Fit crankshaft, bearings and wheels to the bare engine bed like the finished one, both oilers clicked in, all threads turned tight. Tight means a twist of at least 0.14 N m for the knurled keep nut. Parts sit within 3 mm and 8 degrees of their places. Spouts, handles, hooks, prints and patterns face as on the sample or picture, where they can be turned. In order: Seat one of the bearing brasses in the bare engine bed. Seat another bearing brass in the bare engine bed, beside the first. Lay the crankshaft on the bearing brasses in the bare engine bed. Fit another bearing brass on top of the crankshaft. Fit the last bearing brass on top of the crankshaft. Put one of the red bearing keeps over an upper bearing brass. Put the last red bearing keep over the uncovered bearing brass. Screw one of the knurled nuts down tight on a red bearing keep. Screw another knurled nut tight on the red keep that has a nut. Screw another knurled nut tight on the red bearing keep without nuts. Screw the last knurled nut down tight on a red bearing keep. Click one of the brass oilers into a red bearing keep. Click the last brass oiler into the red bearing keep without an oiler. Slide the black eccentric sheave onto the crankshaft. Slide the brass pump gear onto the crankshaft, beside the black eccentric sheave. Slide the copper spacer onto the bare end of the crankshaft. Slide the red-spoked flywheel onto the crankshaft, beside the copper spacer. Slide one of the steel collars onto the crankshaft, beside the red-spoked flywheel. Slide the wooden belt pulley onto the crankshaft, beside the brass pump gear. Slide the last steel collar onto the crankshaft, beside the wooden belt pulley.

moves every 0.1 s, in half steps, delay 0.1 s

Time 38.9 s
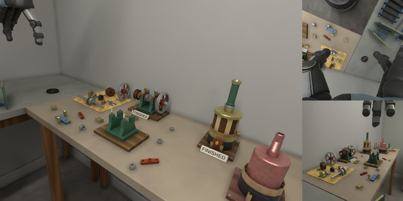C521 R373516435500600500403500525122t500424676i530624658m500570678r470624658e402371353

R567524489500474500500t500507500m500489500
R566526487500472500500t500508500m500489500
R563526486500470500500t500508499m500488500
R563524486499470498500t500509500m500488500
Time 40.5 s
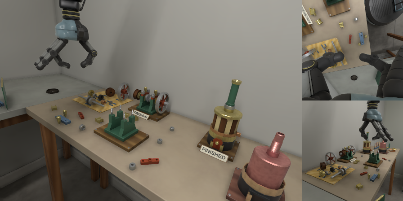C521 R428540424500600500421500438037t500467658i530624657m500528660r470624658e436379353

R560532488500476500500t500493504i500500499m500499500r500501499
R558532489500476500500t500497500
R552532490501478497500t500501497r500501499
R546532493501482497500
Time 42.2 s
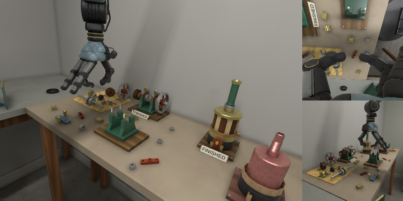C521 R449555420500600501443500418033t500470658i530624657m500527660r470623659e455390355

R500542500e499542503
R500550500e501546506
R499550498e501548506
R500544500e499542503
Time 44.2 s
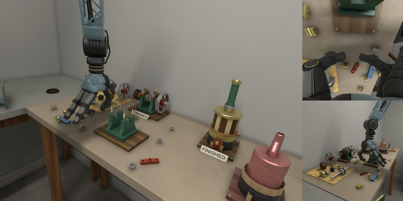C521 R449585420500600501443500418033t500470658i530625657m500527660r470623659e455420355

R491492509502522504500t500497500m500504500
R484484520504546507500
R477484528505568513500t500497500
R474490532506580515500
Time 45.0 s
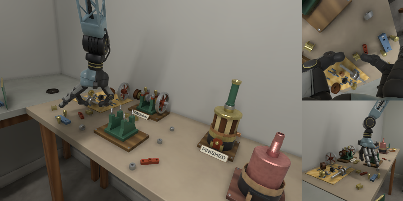C521 R442582430489599509402491482040t500467658i530625657m500531660r470623659e451419357

R476504531497582524500
R472506533495578525500
R477510528496564522500
R485514522496548518500
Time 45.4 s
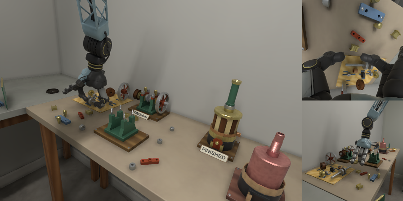C521 R436582437480597517413474543040t500467658i530625657m500531660r470623659e451420359

R491510512499526510500
hold
hold
R501500497500500500500
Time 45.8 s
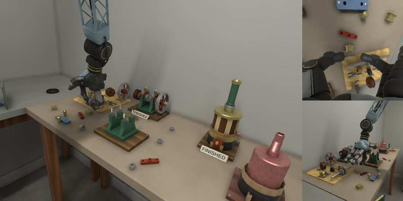C521 R433584440476595520428469562040t500467658i530625657m500531660r470623659e452422361

hold
hold
R500500500
R496502502
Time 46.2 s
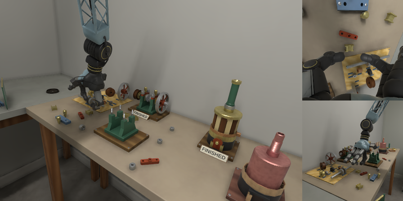C521 R433584440476595520428469562040t500467658i530625657m500531660r470623659e452422361

R493506504
R491508505
R495508503
R497510499
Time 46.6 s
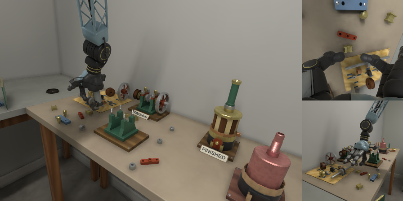C521 R432585441476595520428469562040t500467658i530625657m500531660r470623659e452423362

R499512498
R500512500
R501510502
R500510500
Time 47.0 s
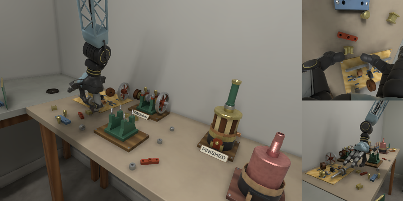C521 R432588441476595520428469562040t500467658i530625657m500531660r470623659e453425364

R500512500
R500512500
R500512500
R499510498
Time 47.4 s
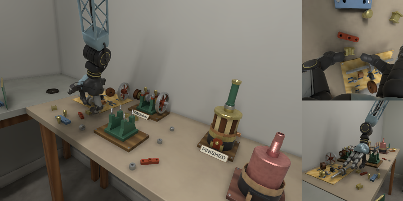C521 R432590441476595520428469562040t500467658i530625657m500531660r470623659e454426365

R499510498
R500510500
R500510500
R500508500
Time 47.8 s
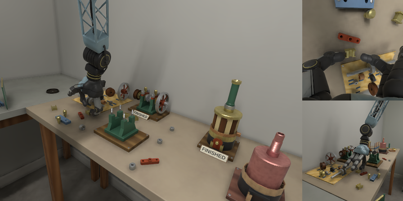C521 R432592441476595520428469562040t500467658i530625657m500531660r470623659e454428366

R500506500
R500506500
R500506500
R500506500
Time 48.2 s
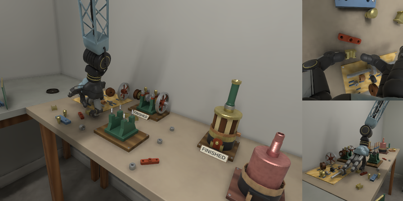C521 R432594441476595520428469562040t500467658i530625657m500531660r470623659e455429367

R500504500
R500504500
R502506499
R500500500
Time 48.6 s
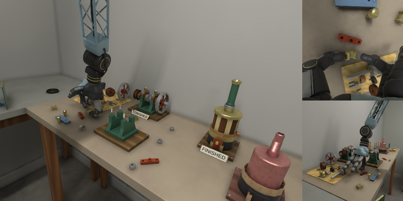C521 R432595441476595520428469562040t500467658i530625657m500531660r470623659e455430368

hold
hold
hold
Rt500499500
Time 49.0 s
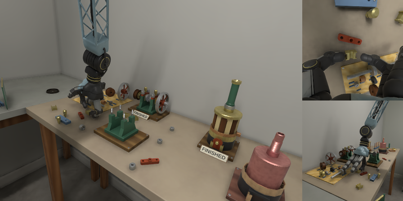C521 R432595441476595520428469562040t500468658i530625657m500531660r470623659e455430368

hold
Rt500502500m500499500r500502498
R502502499t500506501m500495500
R501506502
Rt500504500m500495500
R499504503t500503500m500495500
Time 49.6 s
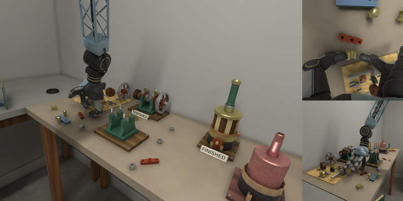C521 R432595441477595520428470562032t500471658i530625657m500527660r470622659e455430368

Rt500503500m500495500
R498502501t500503500m500495500
Rt500504500m500495500
Rt500504500m500495500
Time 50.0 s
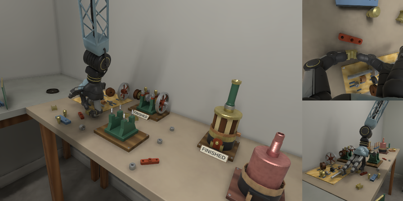C521 R432595441477595520427470562024t500474658i530625657m500522660r470622659e455430368

Rt500504500m500495500
Rt500504500m500495500
Rt500500499m500498499
Ri500495505m500497498r500499500
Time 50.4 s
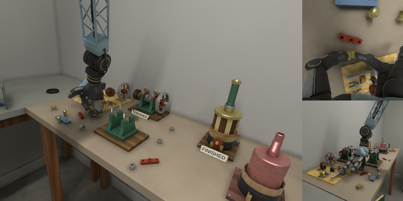C521 R432595441476595520428469562017t500477659i530625657m500518661r470622659e455430368

Ri500493506r500498502
Rt500501499i500493506r500497502
Ri500495504r500499501
Rt500503499i500495504m500497498
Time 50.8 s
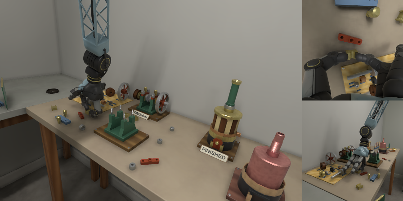C521 R432595441476595520428469562018t500476658i530618663m500517660r470616664e455430368

R505500497
R513500491
R523500483
R530500479
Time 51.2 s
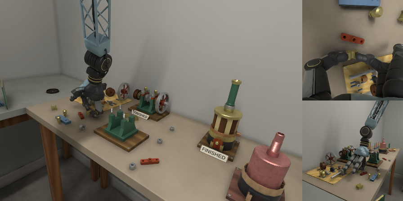C521 R434595440476595520428469562018t500477658i530614666m500518660r470617664e456430367

R533500478
R535500477
R533500478
R530500479500498500500
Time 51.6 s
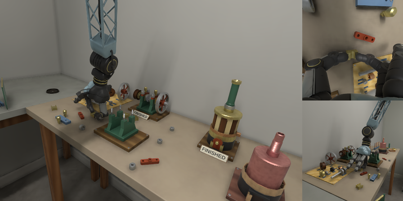C521 R441595435476595520428469562017t500477658i530614666m500518660r470617664e461430362

R525500484
R518500488
R510500493
hold
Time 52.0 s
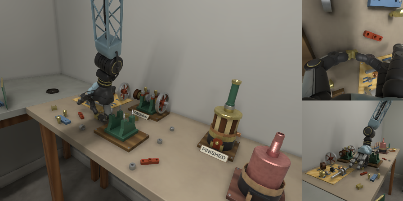C521 R446595431476595520427469561018t500477658i530614666m500518660r470617664e465430359

R502500499
hold
Rt500501500r500499500
Rm500498499
Rt500499500m500501500r500501500
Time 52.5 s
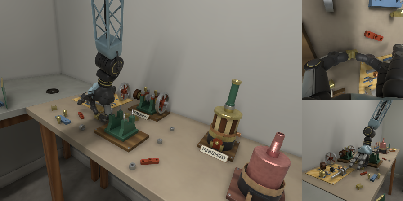C521 R446595431476595520427469561018t500477658i530614666m500518660r470617664e465430358

Rr500499501
Rm500501500r500498502
Rt500498500m500502500r500498502
Rt500497500m500503500r500501500
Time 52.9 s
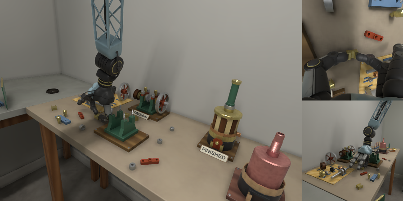C521 R446595431476595520427469561019t500476658i530614666m500519660r470615665e465430358

Rt500496500r500502498
hold
Rt500497500
R500500500t500498500r500504497
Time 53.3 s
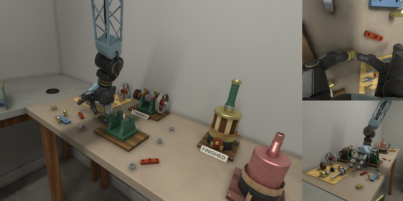C521 R446595431476595520427469561025t500473657i530614666m500521660r470612667e465430358

R500488500t500495500i500502499m500504500r500507495
R500470500t500498501i500505496m500502500r500506495
R500466500494516501500t500497501i500507494m500504500r500507495
R498476501485542501500t500499501i500505496m500503500r500507494
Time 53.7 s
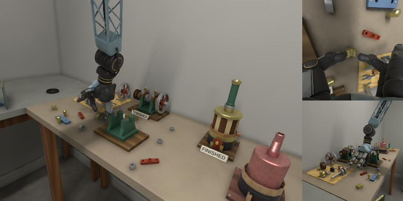C521 R446591431476595520428469562030t500470658i530616665m500524660r470617664e464428357

R497488504480558501500t500501500m500503500r500506495
R496494502478564501500i500505496r500503497
R500498500479566500500i500505495
R499498503480568497500i500504496r500502498
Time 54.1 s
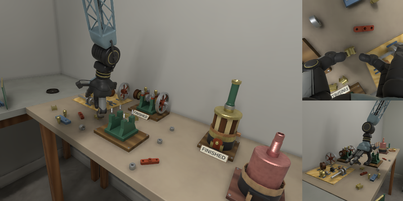C521 R446589431483597515462480590033t500470658i530621661m500527660r470622659e450422362

R498498501480568497500i500504496r500504496
R498498501482566496500i500503497
R498500501486566494500
R498500501485568492500r500503497
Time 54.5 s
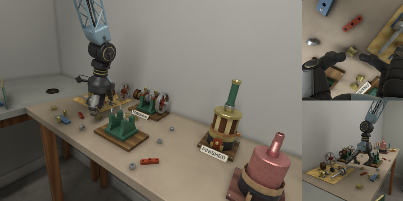C521 R447589431490599508512493599033t500471658i530620661m500527660r470621660e434420371

R498500501486568491500i500503497e405506542
R498502501488568491500i500503497
R498502501491556491500i500503497
R500500500494530494500i500503497r500503497
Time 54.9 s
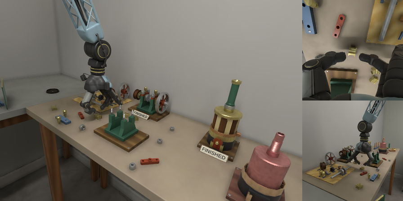C521 R446589431498600502559500581033t500471658i530618663m500527660r470621661e415421379

Ri500503497
Ri500504496
R500502500r500503497
Ri500506495
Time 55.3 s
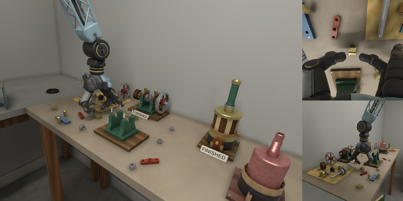C521 R447589431500600500565500576033t500471658i530615665m500527660r470619662e410422381

Rr500503497
R502508499r500503497
R503522501500502500500i500505496r500503497
R503530501i500505496
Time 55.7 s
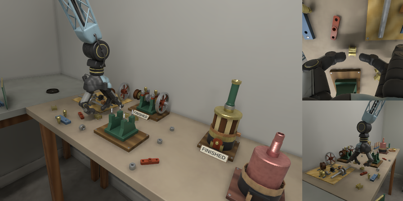C521 R447590432500600500565500576033t500471658i530618663m500527660r470617664e410422382

R500530500t500501500i500506494m500499500r500508493
R500522500500500500500t500505500m500495500
R500514500
R500508500t500504500m500495500
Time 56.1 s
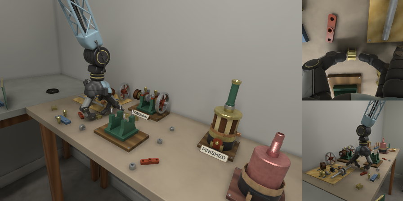C521 R447596432500600500565500576028t500473658i530620661m500525660r470620661e412426385

Rt500503500m500495500
Rt500503500m500495500
R500500500t500503500m500495500
Rt500504500m500495500
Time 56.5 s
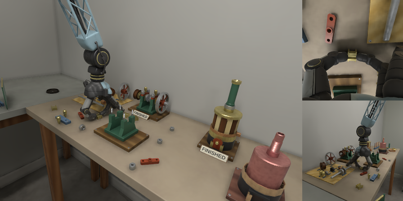C521 R447597432500600500565500576019t500477658i530619662m500519660r470621660e412427386

Rt500499499m500499499
Rt500501499i500504497m500496498r500502498
Rt500503498i500499500m500494496r500498502
Rt500504498i500495504m500493496r500494505
Rt500505498i500492506m500493497r500492506
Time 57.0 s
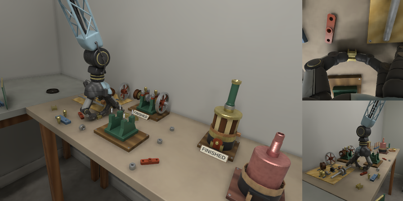C521 R447597432500600500565500576016t500477658i530619662m500517659r470619662e412427386

Ri500492506r500492506
Ri500492506r500494505
Ri500492505r500493504
Ri500492505r500495503
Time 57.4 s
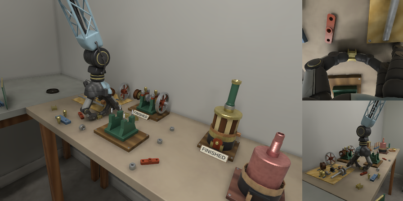C521 R447596432500600500565500576015t500478658i530612667m500516660r470613667e412427386

R499500498i500494504m500493497
R496498497i500493504
R496496497t500505498m500492497
R499492498
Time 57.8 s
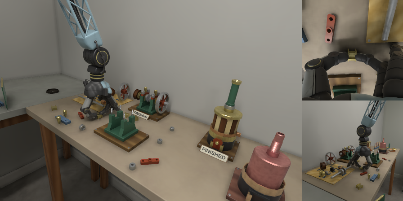C521 R447596432501600501565499576015t500478658i530606671m500516660r470606671e412426385

R501478497496494502500i500495503m500492496
R504462495498488501500t500504498i500495503m500494497
R516440487500472500500t500502499i500498501m500496498r500507496
R529424473501454502500t500503499i500502498r500509494
